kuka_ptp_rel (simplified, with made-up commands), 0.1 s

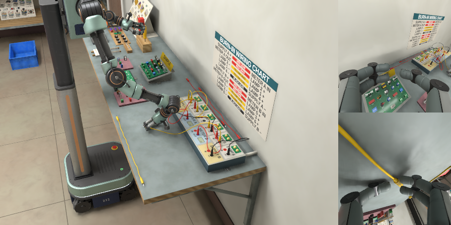R joints 5 30 56 47 -99 139, 283 -407 6, -44 39 -81, -87 -42 27, 16, tips 0 -16 128, 12 17 130, -12 17 131. L joints -32 21 139 48 -38 59, 422 149 323, 77 -54 -33, -57 -82 0, 18, tips 0 18 130, 12 -17 130, -12 -17 130. Torso joints 871. Base. Camera -114 -1856 1197, 27 76 -59, 94 -33 0

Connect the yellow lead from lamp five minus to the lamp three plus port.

R: PTP_REL {A1 -0.12, A2 0.03, A3 0.23, A4 0.07, A5 -0.04, A6 0.11}
R: GRIP(7.3)
R: SET_thumb({thumb_x 0.0, thumb_y 3.4, thumb_z -0.1})
R: SET_index({index_x 0.0, index_y -2.4, index_z 0.0})
R: SET_middle({middle_x 0.0, middle_y -2.6, middle_z 0.0})
L: PTP_REL {A1 -0.07, A2 0.19, A3 0.05, A4 0.00, A5 0.14, A6 0.14}
L: GRIP(18.5)
